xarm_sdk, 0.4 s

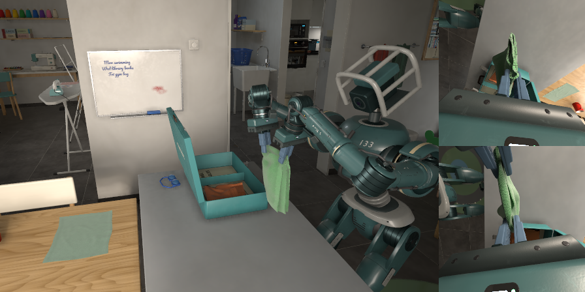R 404 -137 1114, -3 26 -97, 99 14 0, 9. L 395 -39 1110, 4 -25 -97, 99 14 1, 10. Base. Camera 1015 781 1550, -39 -85 -36, -91 42 0
right.set_servo_cartesian([404.2, -137.3, 1114.2, 179.9, -15.0, 97.9])
right.set_gripper_position(73)
left.set_servo_cartesian([394.6, -38.9, 1110.5, 179.7, 14.8, 98.1])
left.set_gripper_position(75)
base.move(0.0, 0.0, 0.0)

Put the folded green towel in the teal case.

right.set_servo_cartesian([404.0, -138.2, 1114.3, 179.9, -15.0, 98.2])
right.set_gripper_position(55)
left.set_servo_cartesian([394.6, -39.3, 1110.5, 179.6, 14.7, 98.3])
left.set_gripper_position(59)
base.move(-1.4, -46.1, -1.7)
